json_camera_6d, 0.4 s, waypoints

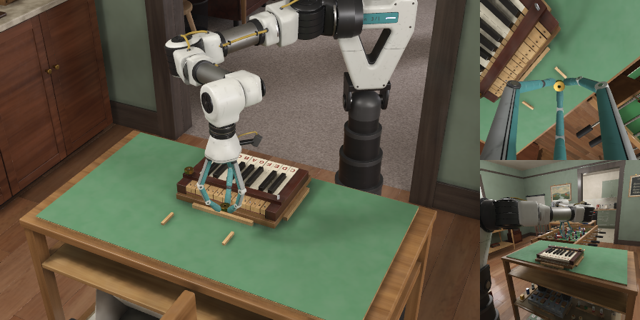R -35 111 1590, 2 84 54, -24 53 -82, 19, tips 0 -17 198, 13 7 198, -14 8 198. Base. Camera 1072, -3 -84 -54
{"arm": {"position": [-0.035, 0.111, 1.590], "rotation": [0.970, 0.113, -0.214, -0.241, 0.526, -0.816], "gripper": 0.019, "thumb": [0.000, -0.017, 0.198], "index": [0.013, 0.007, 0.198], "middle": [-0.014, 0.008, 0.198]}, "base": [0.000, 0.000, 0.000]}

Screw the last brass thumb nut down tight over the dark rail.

{"arm": {"position": [0.058, 0.077, 1.639], "rotation": [0.996, -0.068, 0.059, 0.086, 0.540, -0.837], "gripper": 0.004, "thumb": [0.000, -0.006, 0.195], "index": [-0.001, -0.001, 0.193], "middle": [0.000, -0.001, 0.193]}, "base": [0.000, 0.000, 0.000]}
